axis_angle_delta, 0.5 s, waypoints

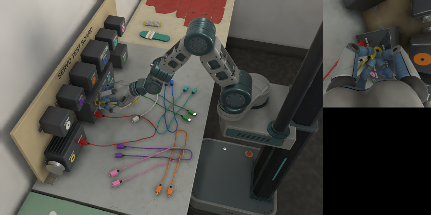R 676 185 937, 85 10 -51, 35 -83 43, 12, tips 0 -23 155, 9 0 150, 0 8 150, -15 0 152. Base. Camera 224 992 1932, 15 -63 -76, -97 -24 1

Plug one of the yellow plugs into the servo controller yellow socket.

position: 0.5 -0.2 0.0; rotation: -0.01 -0.99 -0.16 0.6; gripper: 0.0; thumb: 0.1 3.3 -2.2; index: -3.3 0.0 -3.0; middle: 0.0 -3.2 -3.0; ring: 3.7 -0.3 -3.2
base: 0.0 0.0 0.0
